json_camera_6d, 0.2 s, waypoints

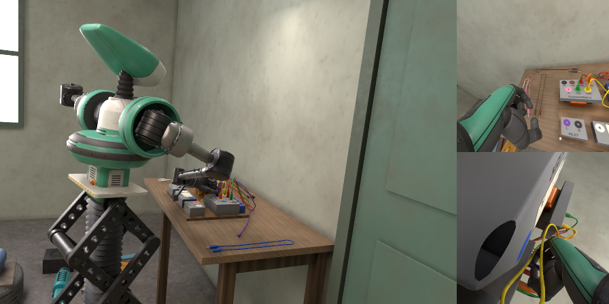R -42 192 1705, 90 44 0, 7 -13 99, 0, tips 14 37 106, 18 56 109, 6 45 63, -10 43 56, -23 42 51. L -309 -60 1877, 16 99 -2, -58 8 -81, 10, tips 17 -29 106, 18 -65 108, 7 -43 74, -10 -40 66, -21 -39 60. Base. Camera 545, 9 -98 -16
{"right": {"position": [-0.042, 0.192, 1.705], "rotation": [-0.433, 0.889, 0.148, 0.066, -0.133, 0.989], "gripper": 0.000, "thumb": [0.014, 0.037, 0.106], "index": [0.018, 0.056, 0.109], "middle": [0.006, 0.045, 0.063], "ring": [-0.010, 0.043, 0.056], "little": [-0.023, 0.042, 0.051]}, "left": {"position": [-0.309, -0.060, 1.877], "rotation": [0.800, -0.138, -0.584, -0.579, 0.077, -0.812], "gripper": 0.010, "thumb": [0.017, -0.029, 0.106], "index": [0.018, -0.065, 0.108], "middle": [0.007, -0.043, 0.074], "ring": [-0.010, -0.040, 0.066], "little": [-0.021, -0.039, 0.060]}, "base": [0.000, 0.000, 0.000]}

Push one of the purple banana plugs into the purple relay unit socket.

{"right": {"position": [-0.042, 0.209, 1.705], "rotation": [-0.439, 0.889, 0.131, 0.064, -0.114, 0.991], "gripper": 0.000, "thumb": [0.021, 0.061, 0.088], "index": [0.024, 0.032, 0.089], "middle": [0.006, 0.045, 0.063], "ring": [-0.010, 0.043, 0.056], "little": [-0.022, 0.042, 0.051]}, "left": {"position": [-0.307, -0.060, 1.879], "rotation": [0.801, -0.138, -0.583, -0.579, 0.074, -0.812], "gripper": 0.010, "thumb": [0.017, -0.029, 0.107], "index": [0.017, -0.065, 0.108], "middle": [0.006, -0.043, 0.074], "ring": [-0.010, -0.040, 0.066], "little": [-0.021, -0.039, 0.059]}, "base": [0.000, 0.000, 0.000]}
